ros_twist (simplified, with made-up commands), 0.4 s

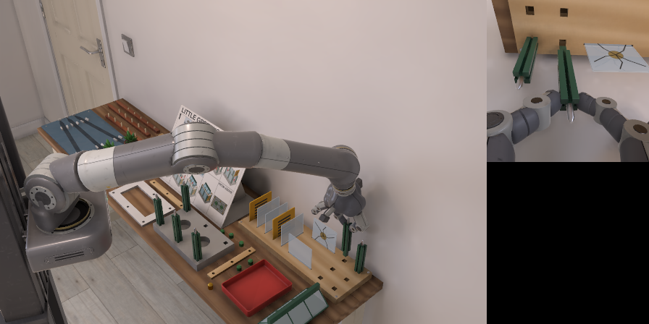R 832 -100 999, 26 19 -95, -40 91 7, 12, tips 0 -18 175, 30 106 171, 0 18 177, -30 106 171. Camera 222 -1130 2026, 23 79 -57, 96 -29 -2

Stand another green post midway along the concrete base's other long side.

twist: {linear: {x: -0.076, y: 0.055, z: 0.196}, angular: {x: 0.00, y: 0.00, z: 0.00}}
gripper: {position: 0.000}
thumb: {thumb_x: 0.000, thumb_y: 0.000, thumb_z: 0.000}
index: {index_x: 0.000, index_y: -0.015, index_z: 0.008}
middle: {middle_x: 0.000, middle_y: 0.000, middle_z: 0.000}
ring: {ring_x: 0.000, ring_y: -0.015, ring_z: 0.008}
